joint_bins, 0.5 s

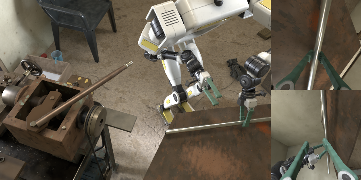R joints 6 -4 -41 139 39 -8 56, 494 -165 920, 99 -11 0, 0 0 -100, 52. L joints 132 -4 -103 84 -68 -17 -111, 652 -84 849, 43 -15 -89, 85 -27 46, 17. Torso joints 318. Camera 1008 -881 2025, -55 26 -80, 44 90 -1

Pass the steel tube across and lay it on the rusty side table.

128 128 128 127 128 128 129 108 118 122 123 99 159 123 76 1 129
